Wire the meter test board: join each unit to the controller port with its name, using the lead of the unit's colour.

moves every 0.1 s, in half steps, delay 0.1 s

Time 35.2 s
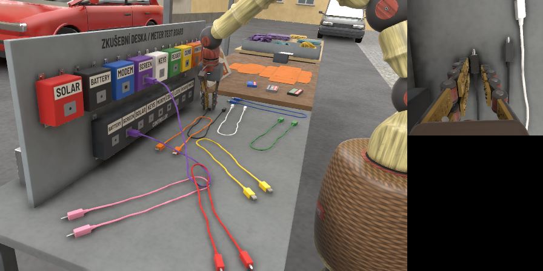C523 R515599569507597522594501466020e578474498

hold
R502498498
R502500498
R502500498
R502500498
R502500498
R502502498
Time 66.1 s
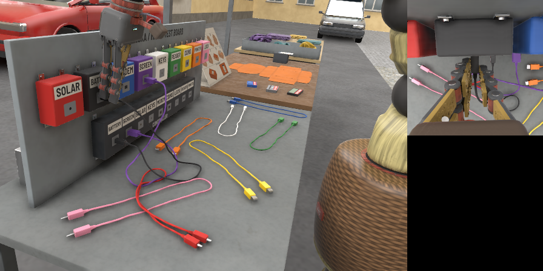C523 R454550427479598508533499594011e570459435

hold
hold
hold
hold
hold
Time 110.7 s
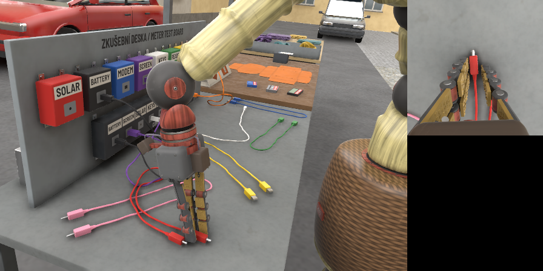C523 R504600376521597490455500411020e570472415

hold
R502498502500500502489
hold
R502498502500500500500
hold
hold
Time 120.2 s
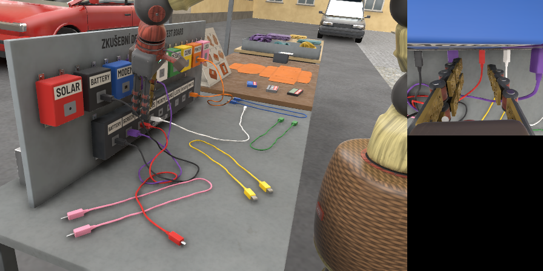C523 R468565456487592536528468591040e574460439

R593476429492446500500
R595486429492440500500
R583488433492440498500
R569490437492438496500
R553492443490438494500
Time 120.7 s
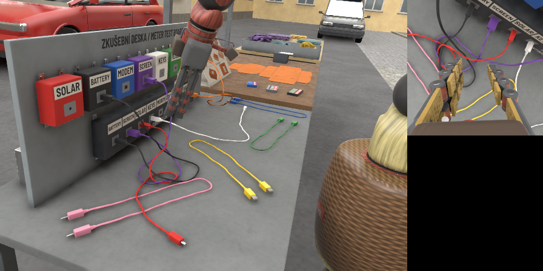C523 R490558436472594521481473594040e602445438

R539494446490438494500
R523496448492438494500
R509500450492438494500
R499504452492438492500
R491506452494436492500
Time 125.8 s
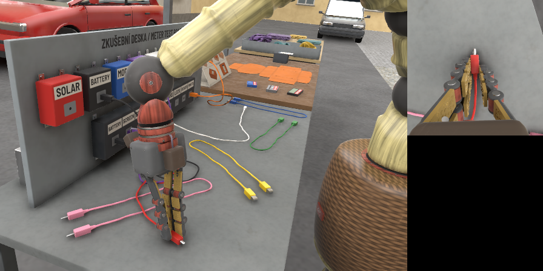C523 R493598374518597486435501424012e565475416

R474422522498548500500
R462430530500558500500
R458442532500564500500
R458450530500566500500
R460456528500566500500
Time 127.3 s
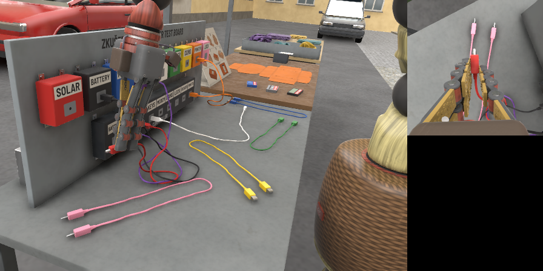C523 R467562392484597484432500573012e575459427

R480468518502566500500
R480468518500566502500
R480468516500568502500
R480470516500566500500
R476474516500564500500
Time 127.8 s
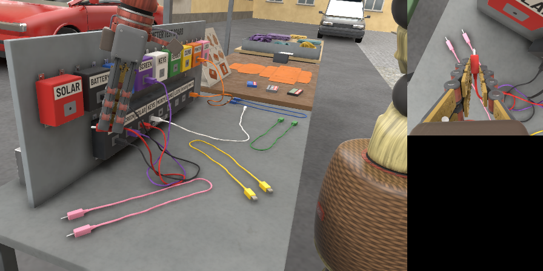C523 R461554396478597497486500599012e575459425

R474480518500556500500
R470484518500546500500
R472490518502532500500
R474496514500516502500
R482498510
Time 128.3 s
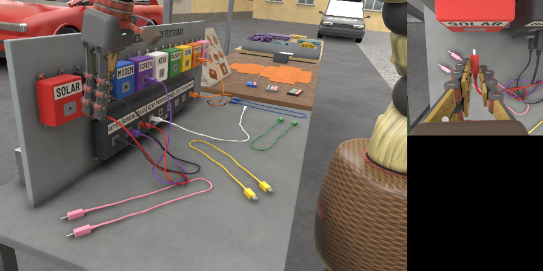C523 R453550400479598507532500595012e568464423

hold
hold
hold
hold
R500498502500500500494
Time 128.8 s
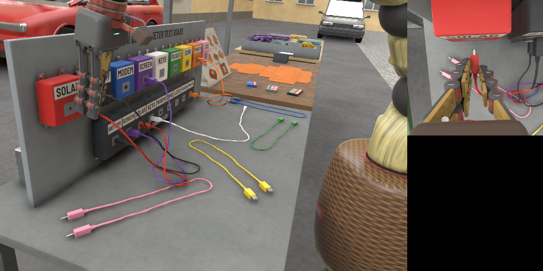C523 R451550401479597507534500594012e566465423

R496498504500500500494
R492498506500502500494
R490498506
R492496506
R492496506
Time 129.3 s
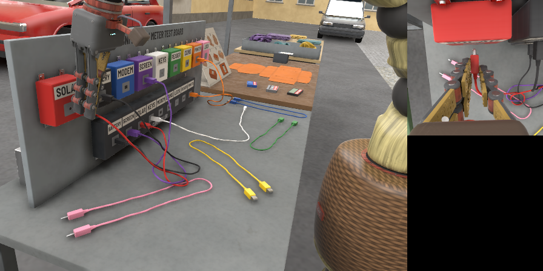C523 R449550401479597508535500594012e564467423

R494496506
R492496506
R492496506
R490496508
R486496508
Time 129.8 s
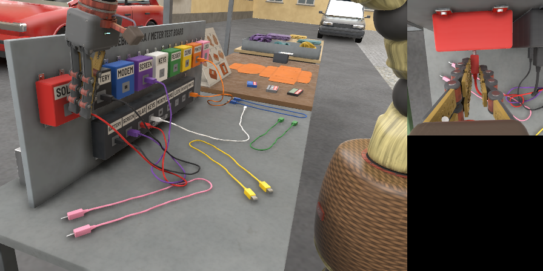C523 R447550402480598508535500594012e562469423

R484496510
R482496510
R480498510
R480498510
hold
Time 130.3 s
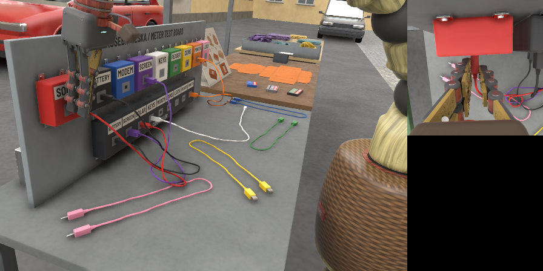C523 R445550402481598507535500594012e559472423

R490498508
R494498506
R498498504
R502498502
R504498502
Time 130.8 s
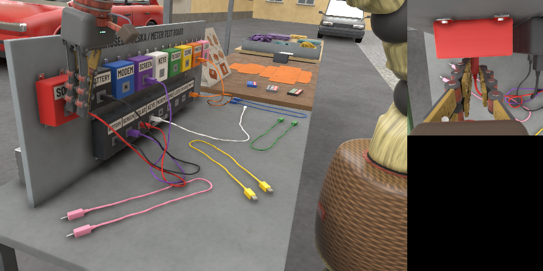C523 R445550403480598507535500594012e560471423

hold
hold
R504494502500500500500
hold
hold
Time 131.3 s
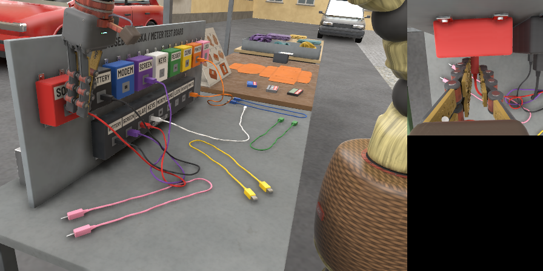C523 R445550403479598507534500594012e561470424

hold
R504494500500500500528
hold
hold
hold
R504496502
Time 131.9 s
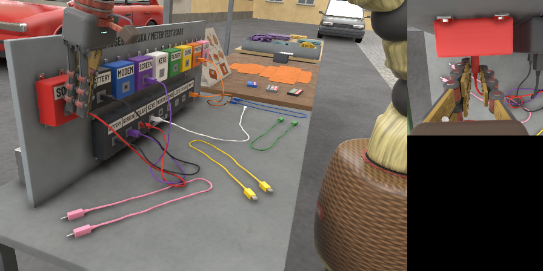C523 R445550402479598508534500594016e561470423

hold
hold
hold
R504494502
R508480502500500502500
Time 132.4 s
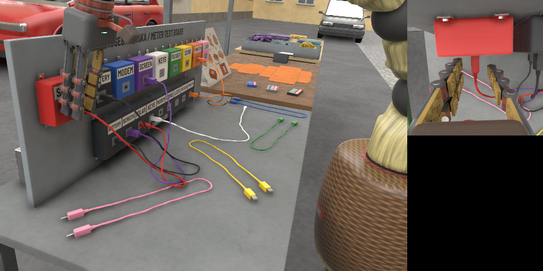C523 R445550402480598507534500594040e561470423

R514464502500496502500
R532458508500482502500
R552464517500466500500
R572478527500452500500
R582492533500444498500
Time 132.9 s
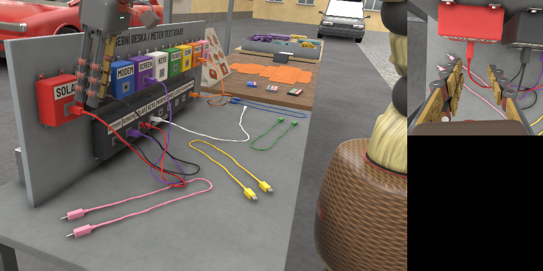C523 R453543404477597504517500598040e569462426

R588506535500440498500
R588516535500438498500
R592524533500438498500
R594528533500438498500
R596534531500438498500
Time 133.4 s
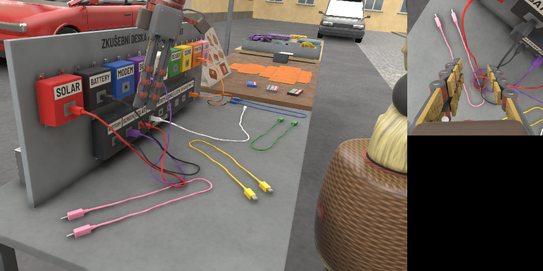C523 R476547413479597492462500593040e589448435

R596540531500438498500
R598548529500438498500
R600552529500438498500
R602556525500438498500
R604560525500440498500
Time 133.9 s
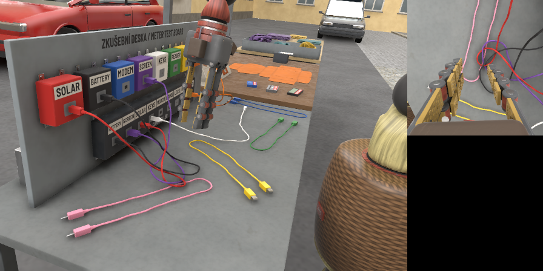C523 R502560420487597482418499557040e603444441

R604562523500438498500
R604560521500438500500
R602556519500438500500
R598550521500438498500
R588540521500442498500
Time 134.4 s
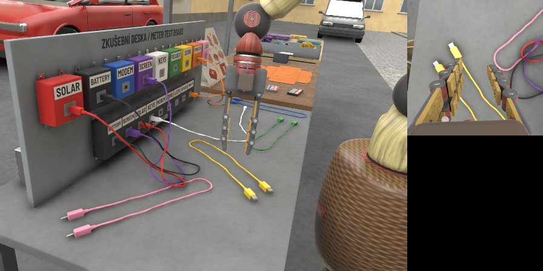C523 R530577426498597477400499504040e611443444

R574530519500448498500
R558524517500456500500
R542524514500464500500
R524524510500476498500
R512522506500488498500
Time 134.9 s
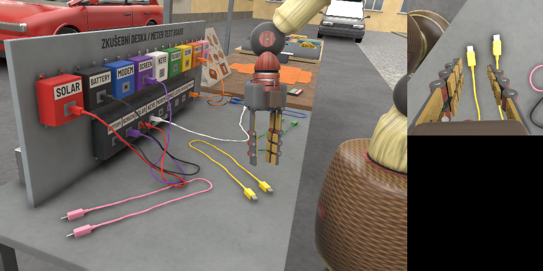C523 R545586430508597479407499463040e614444445

R504514502
hold
hold
hold
R504510498500500500483
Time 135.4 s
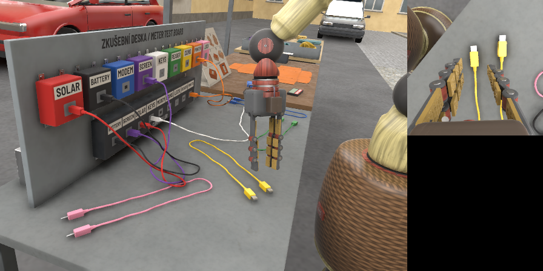C523 R546589430509597479408500460040e612446445

R504524496
R504530494
R504528496500502502500
R504528498
R504528500
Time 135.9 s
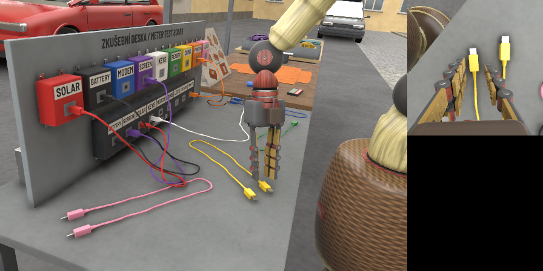C523 R547596428509597479408500461026e608448444

R502520500
R502512500500500500500
hold
hold
hold
hold
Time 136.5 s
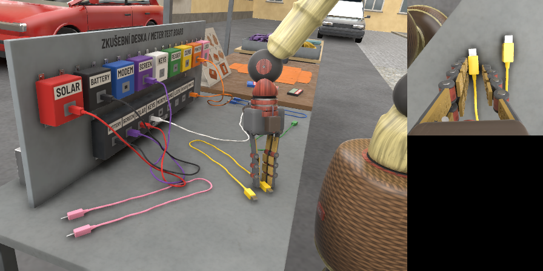C523 R547600428509597479408500461023e605450444

R502498502500500500489
hold
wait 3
R502498502
hold
hold
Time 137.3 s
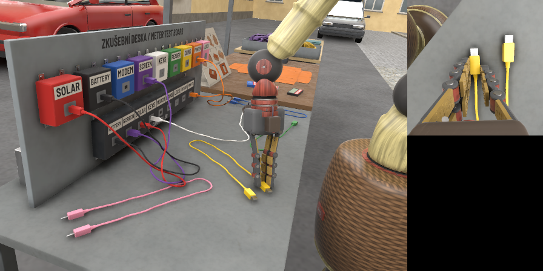C523 R547600428509597479408500461015e604450444

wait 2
R502478502
R500458504500504500500
R494440516500520500500
R486438532500536500500
R471450562500548500500
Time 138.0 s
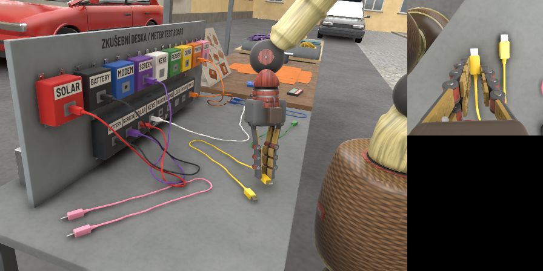C523 R546593429507597479406500467015e610447445

R461470586500556500500
R453486599500558500500
R451492601502556500500
R449494599502558500500
R449494597502560500500
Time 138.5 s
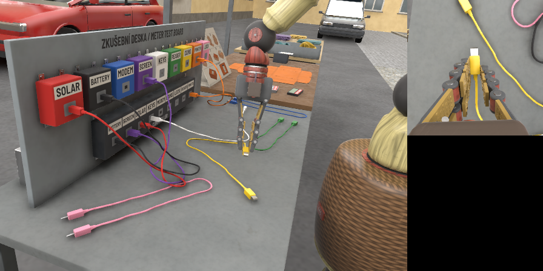C523 R536585451497597477401500515015e611445451

R451494593502562500500
R451494587502562500500
R451494581504562500500
R451494577504562500500
R453494573502564500500
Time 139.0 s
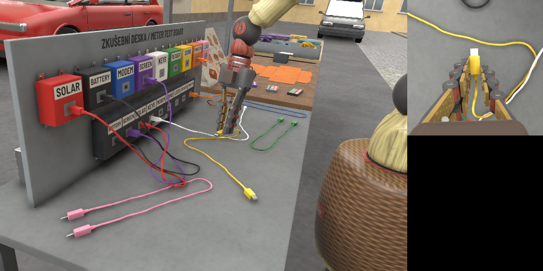C523 R522584475486597482425501566015e605447459

R455494570502564502500
R453492567502562502500
R453492563502562500500
R453492559502562500500
R453492557502562502500
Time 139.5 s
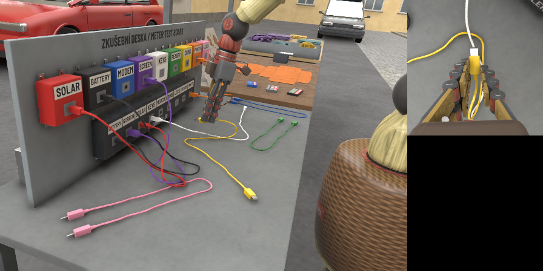C523 R510583494479598493474501596015e598450465

R453492555502560502500
R453492551502556500500
R456496542502548500500
R456498532502536500500
R466500522502520502500
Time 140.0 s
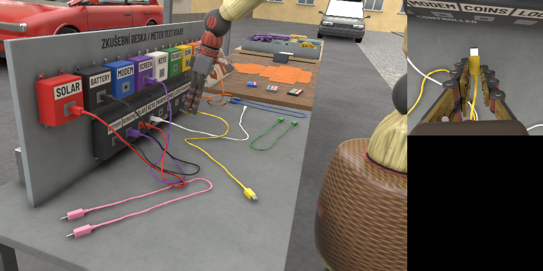C523 R497582509479598505526500597015e589454469

R476500512500508502500
R490498504
R498496500
hold
hold
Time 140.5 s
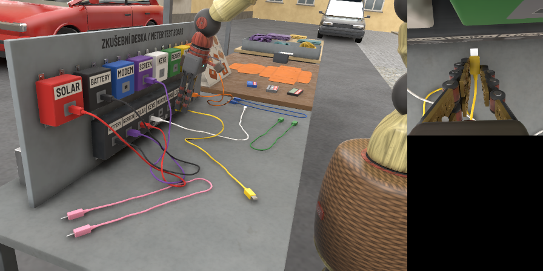C523 R491583512479597507535500594015e585456471

hold
hold
hold
R502496496
hold
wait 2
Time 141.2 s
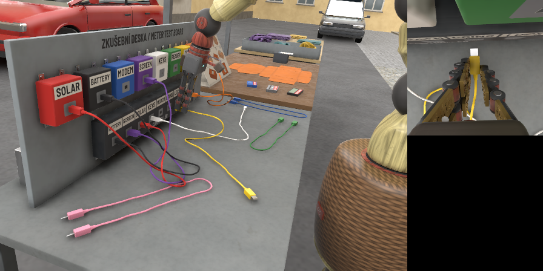C523 R491582512479597507535500594015e585456470

R500498500500500500490
R496498502
R492498502
R490496502
R492496502
R492496502
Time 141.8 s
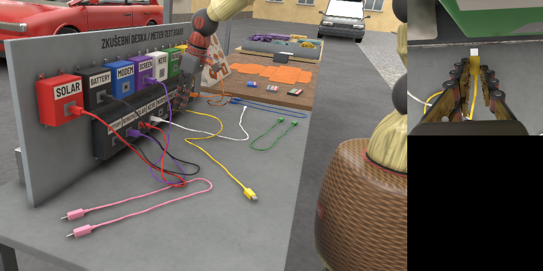C523 R489583513479597507535500594015e584457471

R492498502
R492496502
R492498502
R490498504
R488498504
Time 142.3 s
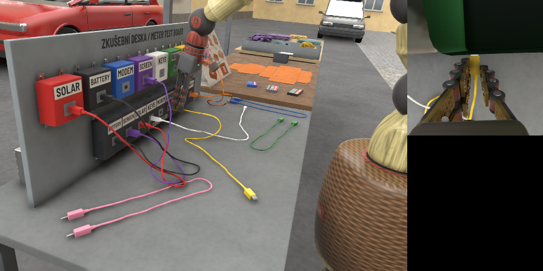C523 R487583513479598507535500594015e582459472

R488498504
R486498504
R482498506
R480498508
R478498508
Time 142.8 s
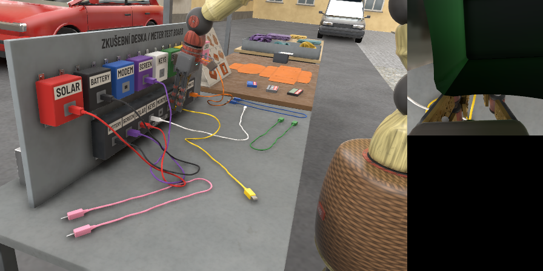C523 R485582514480598507535500594015e580460472

hold
R488498504
R494498502
R498498500
R502498498
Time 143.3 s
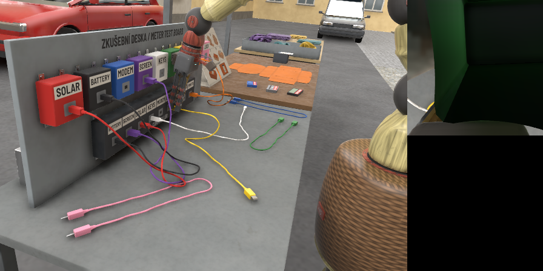C523 R485583514480598507535500594015e579460473

R504496498
hold
hold
R504496498500500500525
hold
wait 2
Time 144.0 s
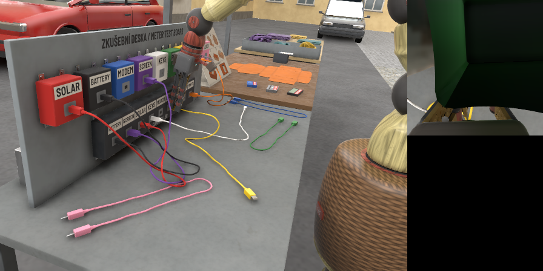C523 R485583514479598507535500594015e581459472

hold
hold
hold
hold
hold
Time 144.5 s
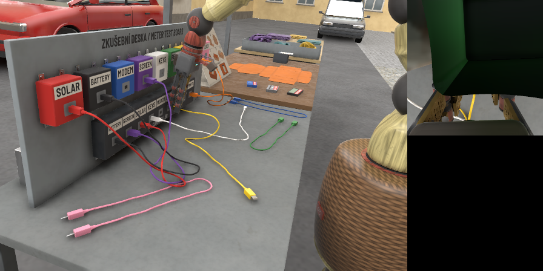C523 R485583514479598507535500594039e581459472

hold
R504488498
R510470496
R526456498502508502500
R554452505502522502500
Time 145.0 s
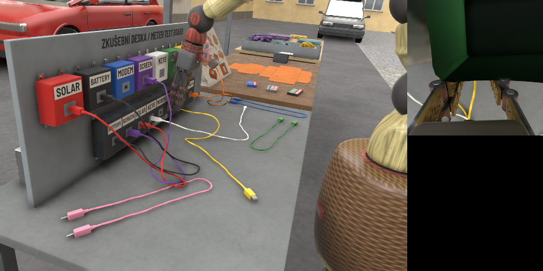C523 R486579514479597508535500594040e582458471

R582460511500536500500
R606470519500548498500
R620484527500556498500
R624494531500560498500
R624498535500562498500
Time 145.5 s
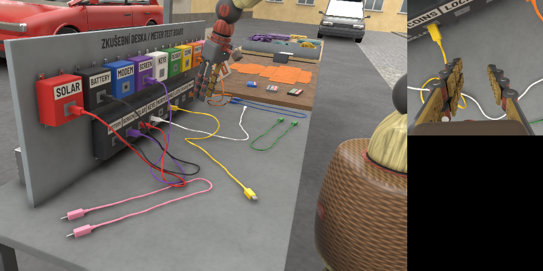C523 R511572518483597516569501573040e599448467

R622502539500562498500
R622506541500562498500
R620508545500564498500
R617510549500564496500
R615512553500564496500
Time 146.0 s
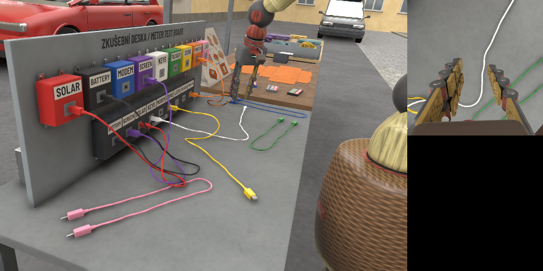C523 R543573529493597522597501524040e614443465

R613516555500564498500
R613520557502562498500
R607522557502560498500
R599526553502554498500
R584532545500546496500
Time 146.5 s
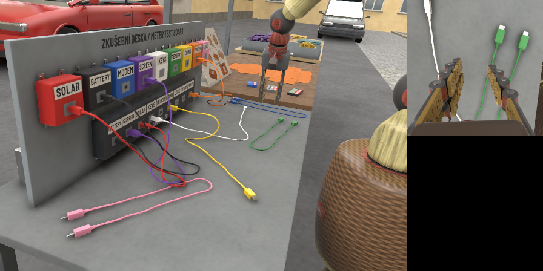C523 R572579544506598521595501468040e620444469

R564534533500538496500
R544534522502526498500
R526528510502514500500
R512518502502506500500
R504506500
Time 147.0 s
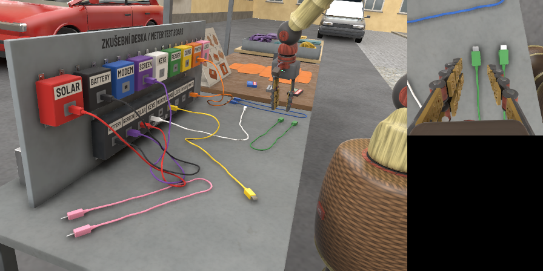C523 R585588551512598518584500445040e620447477

hold
R502498498
hold
hold
R504510500500500500485
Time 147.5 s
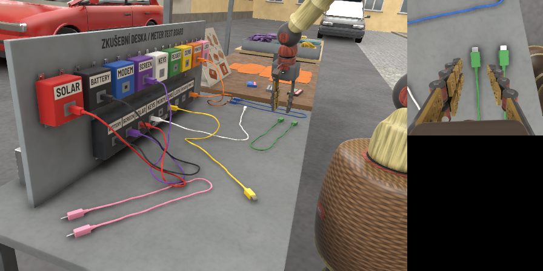C523 R585589551512597519584500445040e619448477

R504524500
R506530500
R506528500
R504528498
R504528498
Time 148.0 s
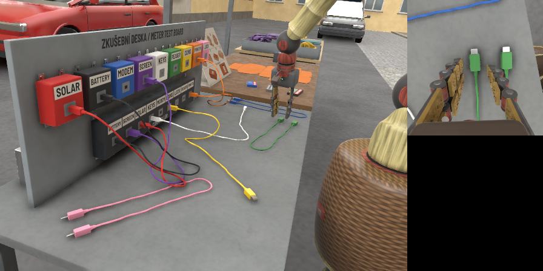C523 R586596552512598518584500445036e617450481

R502520498
R502510498
hold
hold
R500500498500500500489
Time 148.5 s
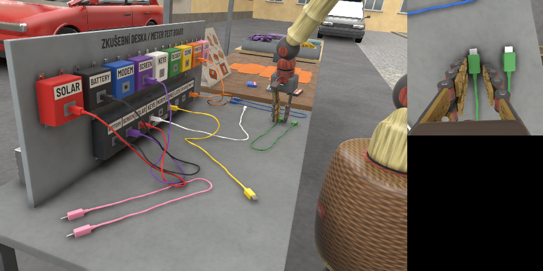C523 R586600552512597519584500445025e616453483

hold
hold
hold
hold
hold
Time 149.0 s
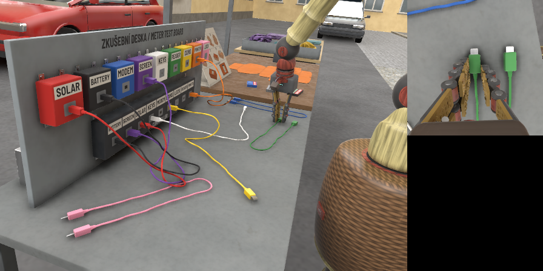C523 R585600552512597519584500445017e615453483

hold
R504498498500500500496
hold
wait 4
R502478496
R498458494500496498500
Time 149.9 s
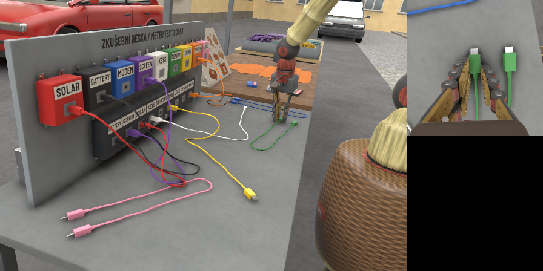C523 R586600552512597519584500445017e616453483

R482440486500480500500
R466436474500462500500
R444436463500448500500
R430440455498442500500
R419448453498440500500
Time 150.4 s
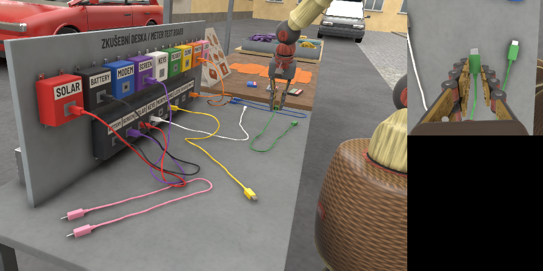C523 R577585546506597522596500473017e620446473

R411454453498440502500
R406458455498442502500
R402462459498444502500
R398470465498444502500
R394478473498442502500
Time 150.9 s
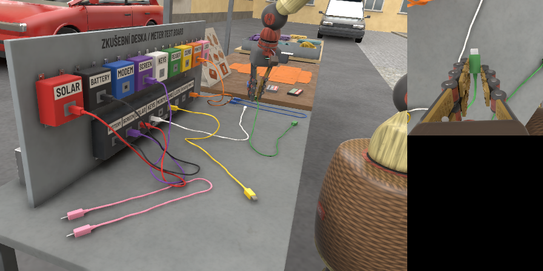C523 R552574534495597522597499526017e619442465

R390488483498440502500
R390498495498440502500
R396512509500440502500
R404522519500438502500
R412532527500440502500
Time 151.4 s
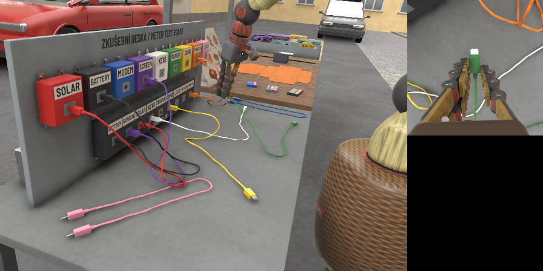C523 R523574533485598515569499572017e606446471

R420534535500444504500
R432532533500456504500
R444524527500470502500
R460512520500484502500
R474504512
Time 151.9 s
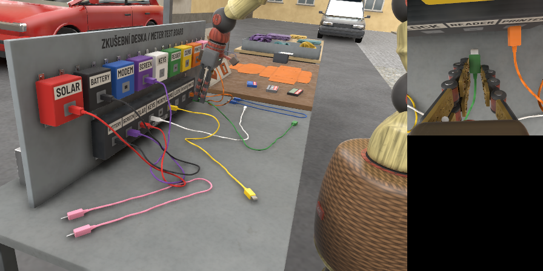C523 R504582541480598507535500594017e590457482

R488498504
hold
hold
hold
R500498500500500500490
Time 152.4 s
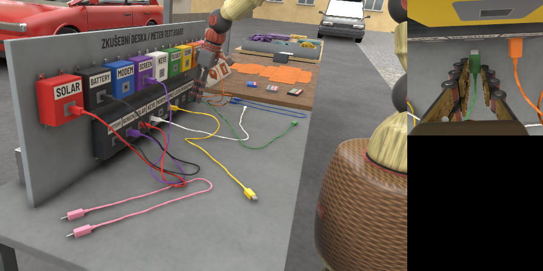C523 R502582542479597507534501594017e588459484

R496496502
R494496502
R492496502
R492498502502502500500
R492498502
